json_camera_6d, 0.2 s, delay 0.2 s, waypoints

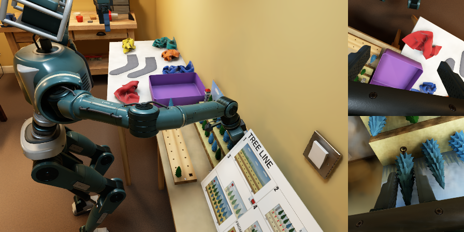R 253 116 934, 36 71 61, -18 -59 79, 28. L -302 -396 1022, -3 80 60, -43 -56 71, 110. Base. Camera 758, 3 -80 -61
{"right": {"position": [0.253, 0.116, 0.934], "rotation": [-0.918, 0.388, 0.085, -0.178, -0.593, 0.785], "gripper": 0.028}, "left": {"position": [-0.302, -0.396, 1.022], "rotation": [-0.904, 0.236, -0.356, -0.426, -0.556, 0.714], "gripper": 0.110}, "base": [0.000, 0.000, 0.000]}

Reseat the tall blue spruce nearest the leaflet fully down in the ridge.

{"right": {"position": [0.254, 0.107, 0.927], "rotation": [-0.917, 0.391, 0.083, -0.181, -0.592, 0.786], "gripper": 0.025}, "left": {"position": [-0.301, -0.397, 1.022], "rotation": [-0.904, 0.236, -0.356, -0.426, -0.556, 0.714], "gripper": 0.110}, "base": [0.000, 0.000, 0.000]}
